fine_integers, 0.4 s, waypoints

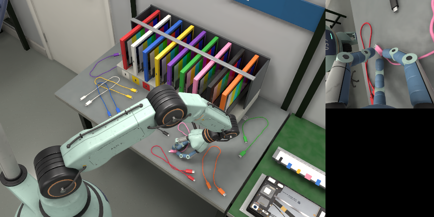R 408 -137 23, -42 59 -69, 41 -56 -72, 16, tips 0 -19 147, 12 7 147, -13 7 147. Base. Camera -185 -526 1205, 48 38 -79, 61 -79 -1
40846,-13747,2337,-22359,-7283,3073,1577,0,-1867,14665,1212,734,14663,-1292,727,14683,0,0,0

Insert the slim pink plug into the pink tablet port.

40808,-13528,1785,-22354,-7280,3079,1610,0,-1877,14665,1246,782,14703,-1231,687,14708,-10,89,1
